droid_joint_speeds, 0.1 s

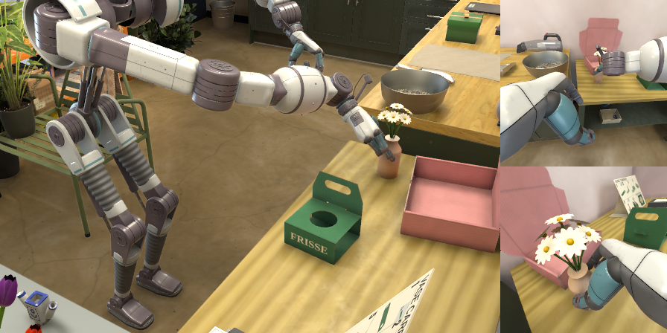R joints 100 -7 -101 58 -151 80 -22, 916 227 89, 60 30 -75, 44 -90 0, 38, tips 21 16 153, 22 95 155, 8 54 87. L joints 33 107 -36 127 82 -11 56, 548 396 199, 7 -54 -84, -99 -14 1, 47, tips 21 -12 153, 21 -104 155, 9 -54 93. Torso joints 474. Base. Camera 1254 -1212 918, -43 74 -53, 87 49 -2

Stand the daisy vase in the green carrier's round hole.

[0.00, 0.00, 0.00, 0.00, 0.00, 0.00, 0.00, 0.81, 0.000, 0.000, 0.000, 0.000, 0.000, 0.000, 0.005, 0.001, -0.014, 0.00, 0.00, 0.00, 0.00, 0.01, 0.00, -0.01, 0.61, 0.000, 0.000, 0.000, 0.000, 0.000, 0.000, 0.000, 0.000, 0.000, 0.000, 0.000, 0.000, 0.00]
